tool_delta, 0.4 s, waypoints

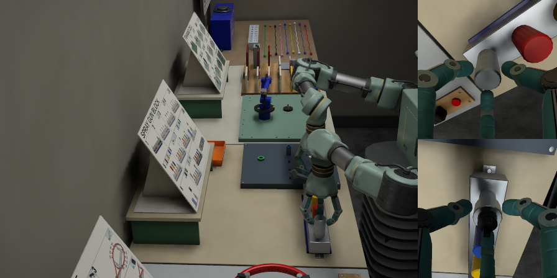R 298 946 1571, 0 100 0, 87 0 -49, 42, tips 0 -29 147, 25 14 147, -25 15 147. L 274 943 1316, 0 100 0, 17 0 99, 39, tips 0 28 146, 24 -14 147, -24 -14 147. Base. Camera 1037, -2 46 89, 100 5 0

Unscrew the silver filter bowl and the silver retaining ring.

R500500504500500629499i499500500m501500500 L500500503500500630499t500499500i500500500m500500500 B500500500
